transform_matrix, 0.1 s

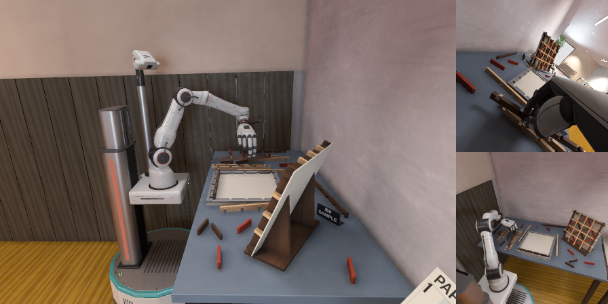R 580 97 85, 3 -22 -98, 14 -97 22, 5, tips 21 53 176, 34 78 178, 9 79 177, -14 58 84, -31 58 75. Base. Camera 504 -1375 554, -4 96 -29, 100 3 -3
matrix: 0.990 0.136 0.029 0.580 0.139 -0.965 -0.220 0.097 -0.002 0.222 -0.975 0.085; gripper: 0.005; thumb: 0.021 0.053 0.176; index: 0.034 0.078 0.178; middle: 0.009 0.079 0.177; ring: -0.014 0.058 0.084; little: -0.031 0.058 0.075
base: 0.000 0.000 0.000

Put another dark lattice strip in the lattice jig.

matrix: 0.954 0.291 0.066 0.592 0.298 -0.934 -0.197 0.069 0.004 0.208 -0.978 0.086; gripper: 0.000; thumb: 0.024 0.078 0.166; index: 0.031 0.066 0.173; middle: 0.008 0.069 0.171; ring: -0.014 0.058 0.081; little: -0.030 0.059 0.073
